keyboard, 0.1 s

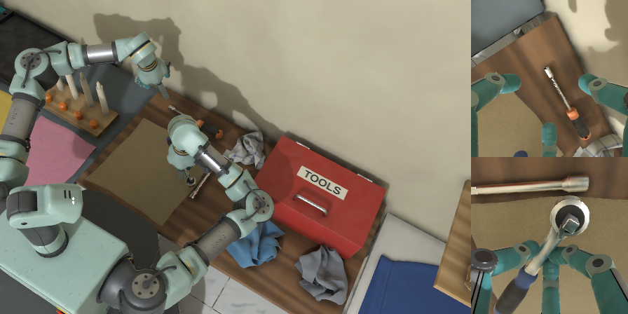R -54 1162 648, -4 100 8, -90 0 -44, 7, tips 0 -21 146, 6 4 145, -5 5 146. L -145 1081 920, 16 95 27, 48 -31 82, 69, tips 0 43 146, 37 -21 146, -37 -21 146. Base. Camera 1232, 9 85 52, 99 -10 0

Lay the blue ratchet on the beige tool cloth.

R> a6 f1 w4 q3
